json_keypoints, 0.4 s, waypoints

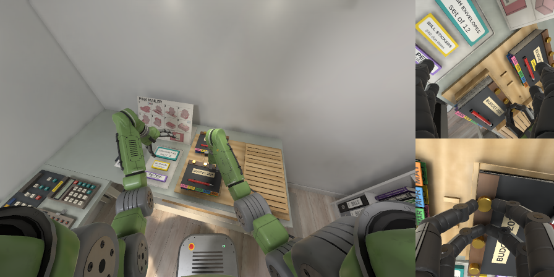R 497 -42 118, -1 0 -100, -100 8 1, 14, tips 18 -15 146, 18 16 146, -18 6 143, -18 -7 143. L 570 240 235, 24 -28 -93, 59 -72 37, 126, tips 18 74 147, 18 -74 147, -18 -74 147, -18 74 147. Base. Camera 110 0 840, 63 -1 -77, -1 -100 0
{"right": {"points": [497.7, -41.6, 238.0, 514.0, -42.9, 117.9, 479.7, -40.3, 118.1], "thumb": [18.5, -14.9, 146.1], "index": [18.4, 15.6, 146.2], "middle": [-18.4, 6.4, 143.1], "ring": [-18.4, -6.6, 143.1]}, "left": {"points": [540.5, 273.9, 346.7, 612.8, 188.1, 262.2, 526.5, 292.8, 208.2], "thumb": [18.4, 74.0, 146.6], "index": [18.4, -74.1, 146.5], "middle": [-18.4, -74.1, 146.5], "ring": [-18.4, 74.1, 146.5]}, "base": [0.0, 0.0, 0.000]}

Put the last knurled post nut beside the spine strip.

{"right": {"points": [511.0, -50.4, 238.1, 516.0, -58.8, 118.1, 505.5, -41.8, 118.1], "thumb": [18.6, -6.3, 142.9], "index": [18.4, 2.1, 141.7], "middle": [-18.4, 3.4, 141.9], "ring": [-18.4, -3.6, 141.9]}, "left": {"points": [540.5, 273.7, 346.7, 612.8, 187.9, 262.2, 526.5, 292.7, 208.2]}}
